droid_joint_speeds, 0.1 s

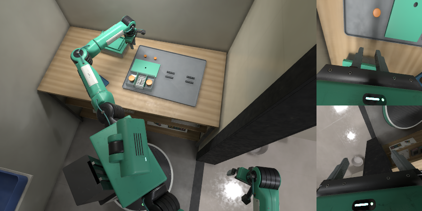R joints 139 66 -115 120 -64 98 -161, 434 -334 1092, 0 0 -100, -53 85 0, 110. L joints 113 92 -113 80 -91 90 -61, 436 747 898, 1 0 -100, -76 -65 0, 30. Torso joints 550. Base. Camera 111 -166 2014, 19 34 -92, 85 -52 -1

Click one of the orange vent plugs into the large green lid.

[0.00, 0.00, 0.00, 0.00, 0.00, 0.00, 0.00, 0.00, -0.22, -0.27, -0.08, 0.17, 0.11, -0.27, 0.47, 0.73, 0.000, 0.000, 0.000, 0.00]
